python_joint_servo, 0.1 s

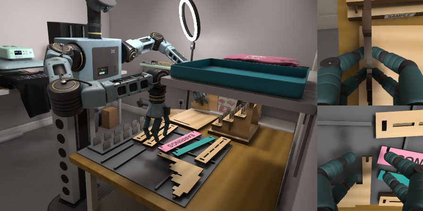R joints 66 43 -69 107 74 -97 -23, 461 -151 96, 4 2 -100, 13 99 3, 39, tips 18 -28 131, 19 28 131, -19 28 131, -19 -28 131. L joints -26 106 0 107 -86 25 -85, 517 407 87, 56 -16 -81, -27 -96 0, 0, tips 19 6 130, 19 -8 131, -19 -7 131, -19 8 130. Torso joints 627. Base. Camera 772 -860 470, -38 87 -31, 91 41 5
right.servo_j([1.156, 0.748, -1.199, 1.866, 1.284, -1.690, -0.402])
right.gripper.move(0.039)
right.move_thumb(0.018, -0.028, 0.131)
right.move_index(0.019, 0.028, 0.131)
right.move_middle(-0.019, 0.028, 0.131)
right.move_ring(-0.019, -0.028, 0.131)
left.servo_j([-0.445, 1.858, -0.002, 1.864, -1.495, 0.442, -1.476])
left.gripper.move(0.000)
left.move_thumb(0.019, 0.006, 0.130)
left.move_index(0.019, -0.008, 0.131)
left.move_middle(-0.019, -0.007, 0.131)
left.move_ring(-0.019, 0.008, 0.130)
torso.move(0.627)
base.move(0.000, 0.000, 0.000)

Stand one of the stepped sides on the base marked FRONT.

right.servo_j([1.145, 0.774, -1.211, 1.835, 1.290, -1.699, -0.413])
right.gripper.move(0.040)
left.servo_j([-0.457, 1.867, -0.005, 1.865, -1.526, 0.418, -1.445])
left.move_thumb(0.019, -0.023, 0.109)
left.move_index(0.019, 0.034, 0.093)
left.move_middle(-0.019, 0.035, 0.092)
left.move_ring(-0.019, -0.033, 0.094)
